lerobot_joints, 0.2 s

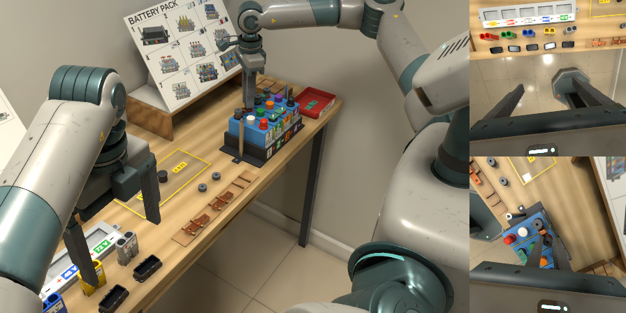R joints 113 54 -114 90 -76 86 164, 634 -414 133, 0 0 -100, 74 -67 0, 23. L joints 124 56 -92 119 -60 103 -113, 451 287 292, 0 0 -100, 0 -100 0, 128. Torso joints 617. Base. Camera 81 565 803, 41 -67 -62, -85 -53 0
{"right_j1.pos": 113.5, "right_j2.pos": 53.8, "right_j3.pos": -113.8, "right_j4.pos": 89.6, "right_j5.pos": -76.2, "right_j6.pos": 85.7, "right_j7.pos": 164.3, "right_grip.pos": 18, "left_j1.pos": 124.2, "left_j2.pos": 55.7, "left_j3.pos": -92.3, "left_j4.pos": 119.5, "left_j5.pos": -60.1, "left_j6.pos": 102.5, "left_j7.pos": -113.2, "left_grip.pos": 100, "t1.pos": 617.2, "forward.pos": 0.0, "left.pos": 0.0, "turn_left.pos": 0.0}

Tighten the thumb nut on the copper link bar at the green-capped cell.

{"right_j1.pos": 113.5, "right_j2.pos": 53.7, "right_j3.pos": -113.7, "right_j4.pos": 89.1, "right_j5.pos": -75.7, "right_j6.pos": 85.9, "right_j7.pos": 165.2, "right_grip.pos": 0, "left_j1.pos": 124.2, "left_j2.pos": 55.7, "left_j3.pos": -92.3, "left_j4.pos": 119.5, "left_j5.pos": -60.1, "left_j6.pos": 102.5, "left_j7.pos": -113.2, "left_grip.pos": 100, "t1.pos": 617.4, "forward.pos": 0.1, "left.pos": -0.2, "turn_left.pos": 0.0}
